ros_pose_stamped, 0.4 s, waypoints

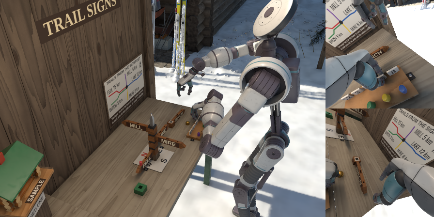R 630 -280 157, 0 1 -100, 77 64 1, 34, tips 21 21 153, 21 95 155, 9 55 93. L 469 -173 47, 0 1 -100, -100 -1 0, 7, tips 22 -43 153, 30 -69 155, 6 -71 154. Base. Camera -112 1559 1347, 38 -74 -56, -90 -43 -3
right_pose: {position: {x: 0.6303, y: -0.2803, z: 0.1568}, orientation: {x: -0.423, y: -0.906, z: -0.004, w: 0.001}}
right_gripper: {position: 0.0337}
right_thumb: {thumb_x: 0.0215, thumb_y: 0.0207, thumb_z: 0.1529}
right_index: {index_x: 0.0213, index_y: 0.0950, index_z: 0.1547}
right_middle: {middle_x: 0.0089, middle_y: 0.0547, middle_z: 0.0929}
left_pose: {position: {x: 0.4686, y: -0.1733, z: 0.0467}, orientation: {x: -0.710, y: 0.704, z: 0.004, w: 0.003}}
left_gripper: {position: 0.0065}
left_thumb: {thumb_x: 0.0216, thumb_y: -0.0432, thumb_z: 0.1532}
left_index: {index_x: 0.0301, index_y: -0.0692, index_z: 0.1551}
left_middle: {middle_x: 0.0060, middle_y: -0.0712, middle_z: 0.1544}
base: {forward: 0.0000, left: 0.0000, turn_left: 0.000}

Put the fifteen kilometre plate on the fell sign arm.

right_gripper: {position: 0.0334}
right_thumb: {thumb_x: 0.0208, thumb_y: 0.0206, thumb_z: 0.1530}
right_index: {index_x: 0.0217, index_y: 0.0945, index_z: 0.1547}
right_middle: {middle_x: 0.0089, middle_y: 0.0547, middle_z: 0.0931}
left_gripper: {position: 0.0000}
left_thumb: {thumb_x: 0.0221, thumb_y: -0.0543, thumb_z: 0.1501}
left_index: {index_x: 0.0292, index_y: -0.0591, index_z: 0.1525}
left_middle: {middle_x: 0.0060, middle_y: -0.0668, middle_z: 0.1533}
base: {forward: 0.0000, left: 0.0001, turn_left: 0.000}
